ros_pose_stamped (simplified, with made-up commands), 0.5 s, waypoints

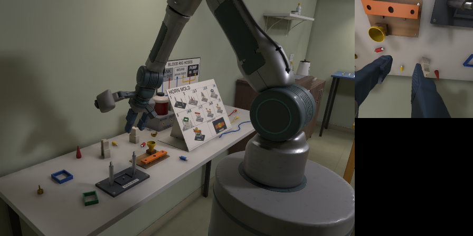R 605 110 143, 42 11 -90, -5 99 9, 45. Base. Camera -284 595 542, 73 -60 -33, -62 -78 5
pose: {position: {x: 0.6052, y: 0.1100, z: 0.1428}, orientation: {x: -0.014, y: 0.975, z: 0.051, w: 0.218}}
gripper: {position: 0.0446}
base: {forward: 0.0000, left: 0.0000, turn_left: 0.000}

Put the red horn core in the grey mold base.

pose: {position: {x: 0.7010, y: 0.2676, z: 0.1204}, orientation: {x: 0.025, y: 0.939, z: 0.092, w: 0.330}}
gripper: {position: 0.0306}
base: {forward: 0.0000, left: 0.0002, turn_left: 0.000}
